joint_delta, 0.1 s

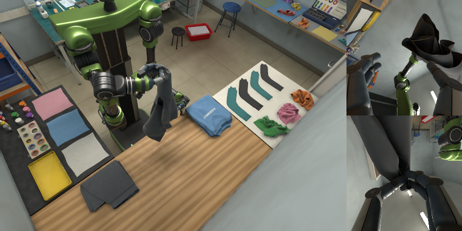R joints 10 67 105 73 -97 -106, 535 -68 1607, -25 94 -21, -97 -26 0, 0, tips 0 -6 142, 12 11 146, -12 10 146. L joints 14 -7 85 132 -83 127, 437 89 1042, -1 -98 21, 69 14 71, 99, tips 0 58 146, 12 -57 147, -12 -57 147. Torso joints 687. Base. Camera 982 -423 2160, -37 39 -84, 65 76 7

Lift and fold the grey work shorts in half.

R505506496505500502500t500516492i500484492m500484492 L471520470497524571501t500501500i500500500m500499500
